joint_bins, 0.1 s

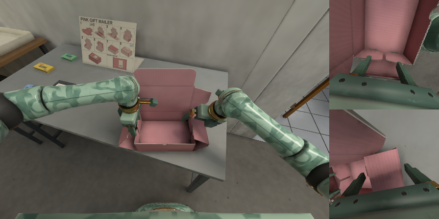R joints 37 37 -43 114 79 -97 83, 461 -139 865, 26 35 -90, -1 -93 -36, 110. L joints 77 33 -89 104 104 -103 9, 440 122 870, -1 0 -100, -100 8 1, 71. Torso joints 327. Base. Head 0 52. Camera 143 -1 1357, 62 0 -79, 0 -100 0

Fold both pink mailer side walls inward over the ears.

125 126 131 132 123 136 127 254 128 128 128 128 128 128 128 166 128 128 128 128 128 128
